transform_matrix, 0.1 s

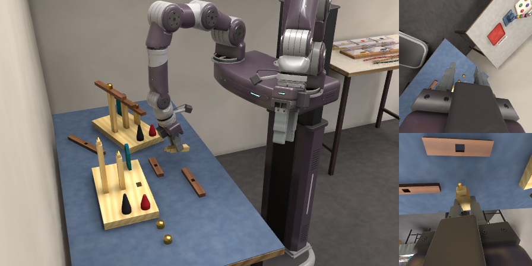R 332 -143 74, -31 -3 -95, -1 -100 4, 25. L 352 393 361, 27 20 -94, 90 31 32, 46. Base. Camera 1012 981 845, -50 -72 -48, -82 58 -1
right matrix: 0.949 -0.008 -0.314 0.332 -0.019 -0.999 -0.032 -0.143 -0.313 0.036 -0.949 0.074; gripper: 0.025
left matrix: -0.353 0.897 0.266 0.352 0.931 0.307 0.198 0.393 0.096 0.318 -0.943 0.361; gripper: 0.046
base: 0.000 0.000 0.000

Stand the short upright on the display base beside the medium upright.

right matrix: 0.997 0.012 -0.081 0.377 0.011 -1.000 -0.009 -0.118 -0.081 0.008 -0.997 0.091; gripper: 0.015
left matrix: -0.353 0.897 0.267 0.352 0.931 0.307 0.197 0.393 0.095 0.318 -0.943 0.361
